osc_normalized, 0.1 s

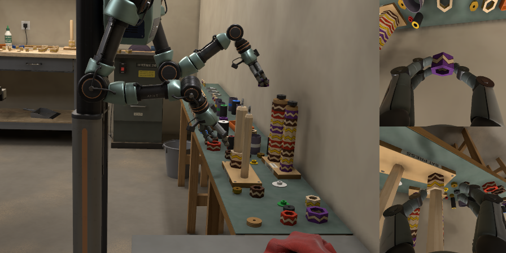R 380 -171 121, 45 36 -82, -62 79 0, 62, tips 0 -40 145, 12 39 146, -12 39 146. L 566 212 282, 56 -5 -83, 5 100 -3, 34, tips 0 26 145, 12 -26 146, -12 -25 146. Base. Camera 311 -1896 594, -2 97 -24, 100 3 5

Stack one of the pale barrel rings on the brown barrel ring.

[0.000, 0.000, 0.000, 0.000, 0.000, 0.000, 0.02, 0.000, 0.000, 0.000, 0.000, 0.000, 0.000, 0.000, 0.000, 0.000, 0.023, -0.069, 0.071, 0.024, 0.023, -0.146, 0.69, 0.000, 0.005, 0.006, 0.000, 0.000, 0.000, 0.000, -0.006, 0.006, 0.000, 0.000, 0.000]
